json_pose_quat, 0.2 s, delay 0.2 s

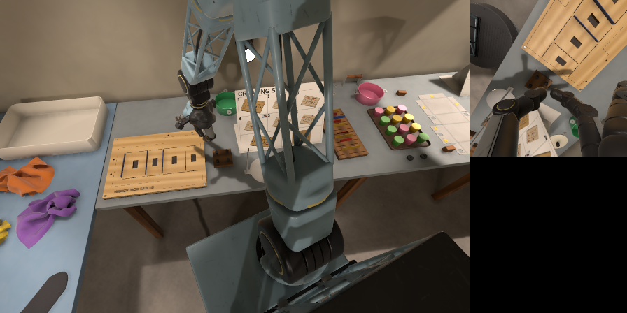R 577 46 217, 8 1 -100, 95 30 8, 5, tips 0 -15 176, 30 123 158, 0 13 178, -30 125 157. Base. Head -25 56. Camera 4 174 922, 50 -24 -83, -42 -91 0
{"arm": {"position": [0.577, 0.046, 0.217], "rotation": [0.026, 0.592, 0.805, 0.028], "gripper": 0.005, "thumb": [0.000, -0.015, 0.176], "index": [0.030, 0.123, 0.158], "middle": [0.000, 0.013, 0.178], "ring": [-0.030, 0.125, 0.157]}, "base": [0.000, 0.000, 0.000], "head": [-0.437, 0.983]}

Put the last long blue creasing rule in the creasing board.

{"arm": {"position": [0.551, -0.015, 0.245], "rotation": [0.027, 0.707, 0.706, 0.019], "thumb": [0.000, -0.016, 0.176], "index": [0.030, 0.126, 0.157]}}
